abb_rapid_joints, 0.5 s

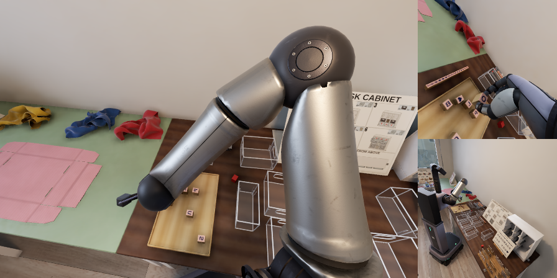R joints 138 13 51 134 78 67 -45, 385 -8 137, 3 -1 -100, 94 -33 3, 8, tips 13 25 104, 13 55 105, 6 37 53, -9 36 47. Torso joints 701. Base. Head -20 49. Camera 124 -27 611, 62 -22 -76, -34 -94 0
MoveAbsJ [138.1,13.2,51.0,134.3,77.7,67.2,-44.7], vmax, fine, tool0;
g_MoveTo 8.4;
Set_thumb [12.9,25.0,103.9];
Set_index [12.8,54.7,105.1];
Set_middle [5.6,37.4,53.2];
Set_ring [-8.5,35.6,47.4];
Set_torso [701.4];
Set_base [0.0,0.0,0.0];
Set_head [-20.0,49.0];

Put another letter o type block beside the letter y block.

MoveAbsJ [135.1,26.4,34.8,114.3,72.6,55.5,-68.5], vmax, fine, tool0;
g_MoveTo 0.0;
Set_thumb [13.8,34.7,101.1];
Set_index [14.4,45.0,102.7];
Set_middle [5.6,37.0,53.4];
Set_ring [-8.5,35.3,47.9];
Set_base [0.0,0.1,0.0];
Set_head [-19.8,49.0];
